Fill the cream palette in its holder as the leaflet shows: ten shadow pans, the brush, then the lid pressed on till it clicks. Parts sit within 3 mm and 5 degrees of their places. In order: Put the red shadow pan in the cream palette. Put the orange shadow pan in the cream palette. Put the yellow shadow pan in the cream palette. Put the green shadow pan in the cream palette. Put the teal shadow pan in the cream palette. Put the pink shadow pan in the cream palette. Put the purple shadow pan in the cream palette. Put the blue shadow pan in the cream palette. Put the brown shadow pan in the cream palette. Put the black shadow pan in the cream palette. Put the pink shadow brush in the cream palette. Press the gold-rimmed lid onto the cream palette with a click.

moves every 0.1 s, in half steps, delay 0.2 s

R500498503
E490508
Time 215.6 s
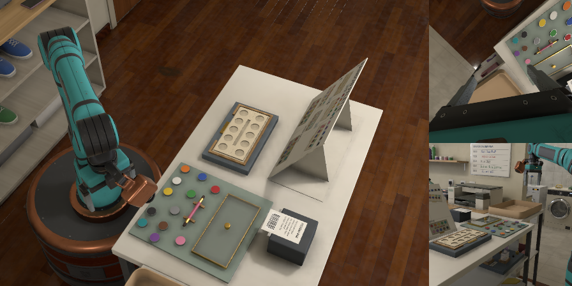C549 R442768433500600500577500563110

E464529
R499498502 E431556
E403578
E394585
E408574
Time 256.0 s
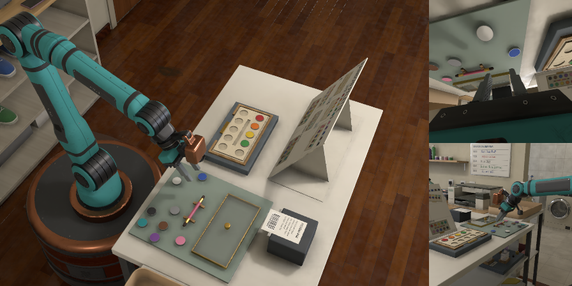C549 R485817482548583472552499585038

R391498401498538501500
R393500402498538501500
R396508407498536501500
R402522413499534501500
R421536430499528501500
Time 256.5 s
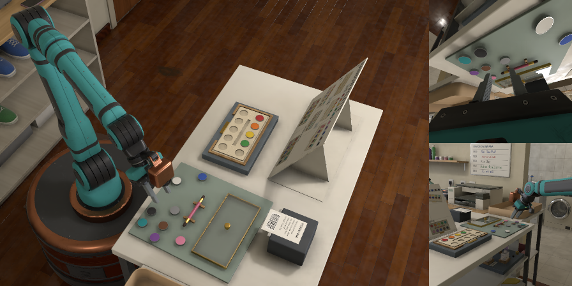C549 R464817463540583461571499570038

R448544453499518501500
R474538476497510503500
hold
R496508499499502502500
hold
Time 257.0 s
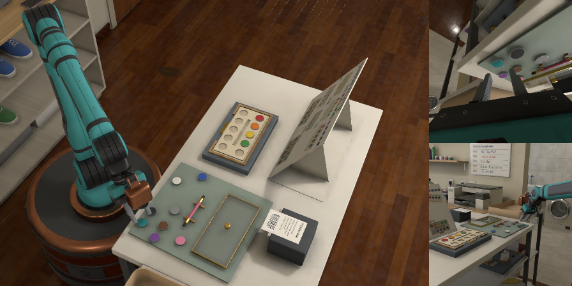C549 R453825453534583456580500560038

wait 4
R500498503
hold
hold
hold
R501512498
R505524496
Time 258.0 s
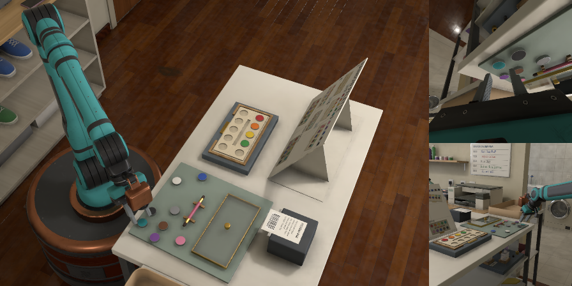C549 R454826453534583456580500560038

R505530496
R501524498
hold
hold
hold
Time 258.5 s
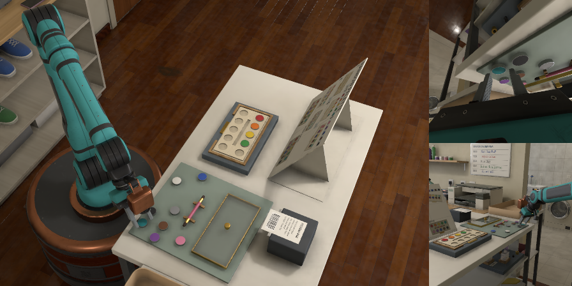C549 R454830452534583456580500560038

R499498502500500500485
hold
hold
hold
R499496502500500500492
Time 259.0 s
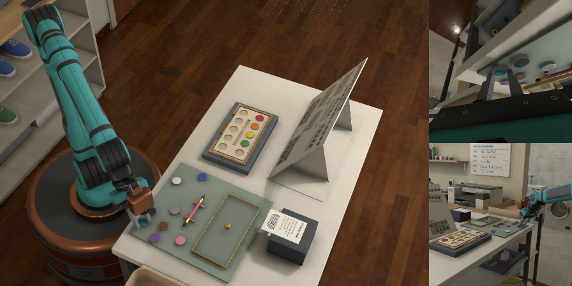C549 R454831452534583456580500560028

R499480502
R502460504
R517438518
R536430535
R562440557502498501500
R582462574503498502500
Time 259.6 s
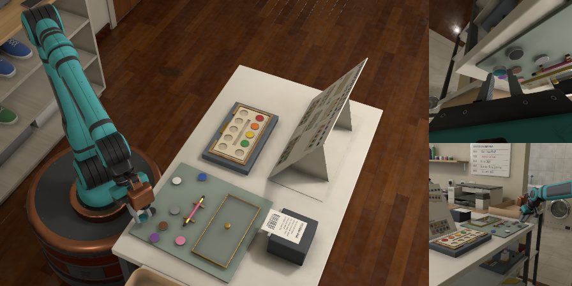C549 R457822455533583455580500560028

R593482585505498504500
R596492588506498502500
R598496589506498502500
R599498588506498502500
R600500589506498502500
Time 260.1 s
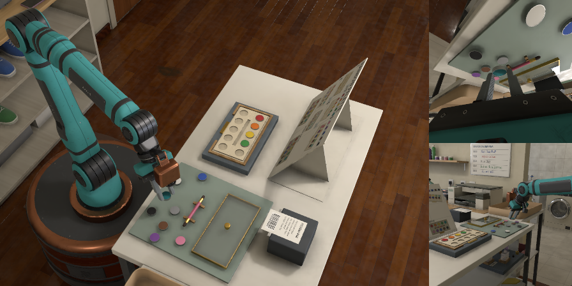C549 R478817474531585458579501561028

R600502589506498502500
R599500591506498502500
R597500590506498502500
R598500589506498502500
R598500589506498502500
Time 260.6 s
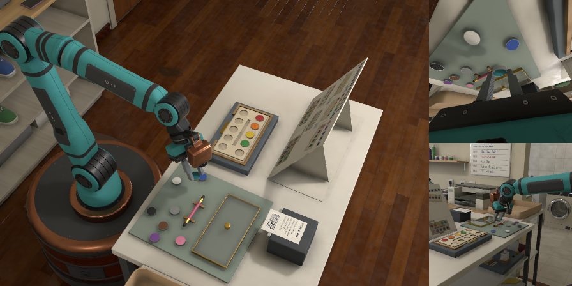C549 R500817493529587461579501561028

R600502590506498502500
R598502589
R594504584506498502500
R585508577
R564516558503498502500
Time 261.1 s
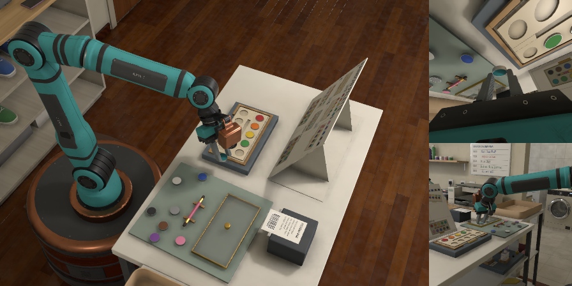C549 R519818510528589464579500562028

R542522541502498501500
R519516521
hold
hold
hold
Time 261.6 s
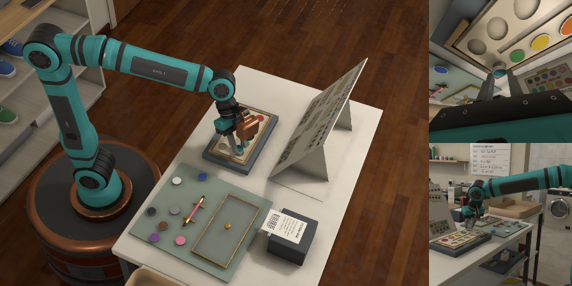C549 R529821518528590465578500563028

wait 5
R498504499
R500510497
R500514497
R501512498
R500508500495500496500
R497504500491500492500
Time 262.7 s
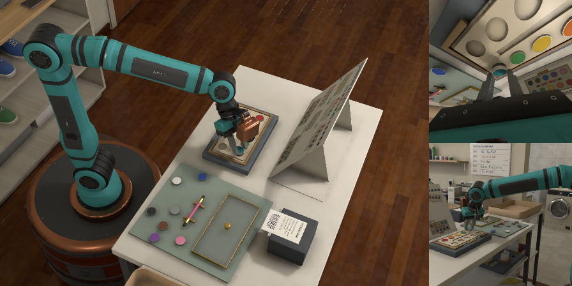C549 R529823518528590465578500563028

R496502502486500489500
R496500502486500486500
R497500500
R497500500494500495500
hold
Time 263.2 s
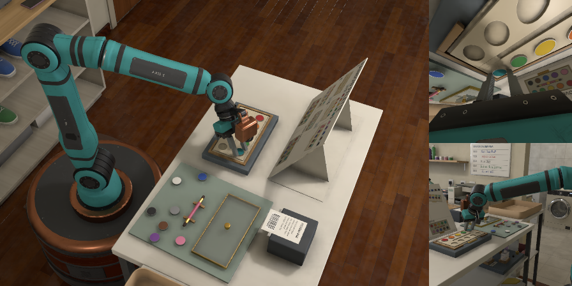C549 R529825518534584458578500563028

hold
hold
R497496500500500500510
hold
hold
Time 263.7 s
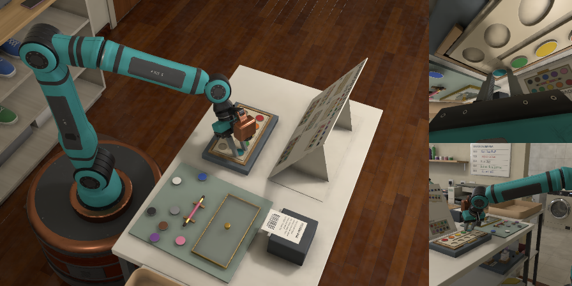C549 R529825518534584457578500563038

hold
R497494500
R496480499
R492464491
R476456463501496498500
R458462431500494500500
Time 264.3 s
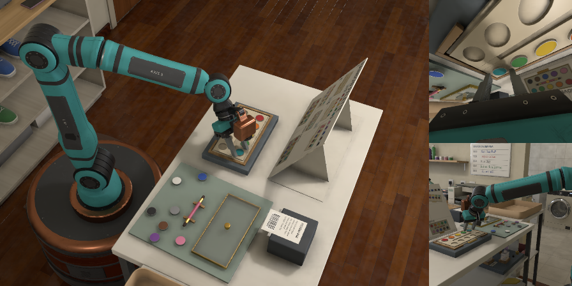C549 R529823517534584457578500563038

R440476402498492499500
R432488391498490499500
R430496385498490499500
R429496384499490499500
R430496384499490499500
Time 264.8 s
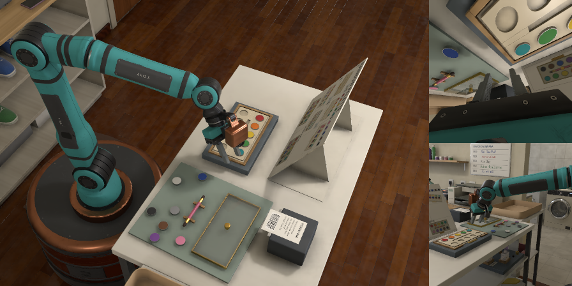C549 R519818500537584459574500567038

R430498385499490499500
R431496385499490499500
R431498382497492500500
R430498384497492500500
R431498384497492500500
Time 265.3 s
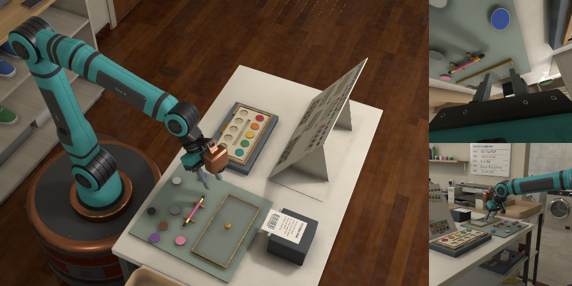C549 R504817475541583463569499573038

R431498385497490500500
R431502385497490500500
R436514391497490500500
R444528404497492500500
R459540433
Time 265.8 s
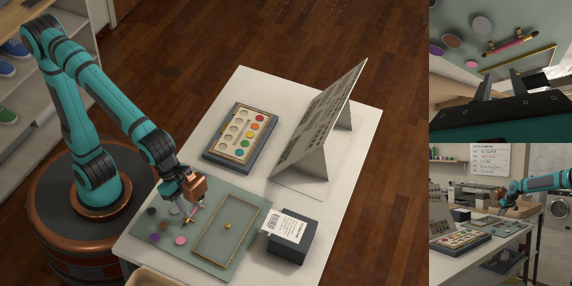C549 R490818450544583465563499578038

R476542463
R489530486
R496514498500500500500
hold
hold
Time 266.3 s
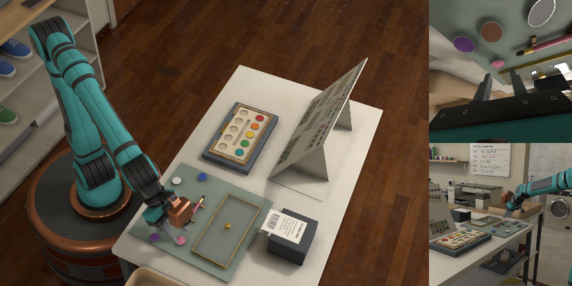C549 R483825438545582466561500580038

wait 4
R501498502
hold
hold
hold
R502510499
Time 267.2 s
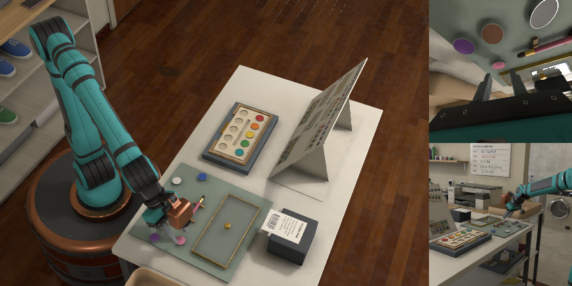C549 R483826438545582466561500580038

R506522495
R506528495
R504524499
hold
hold
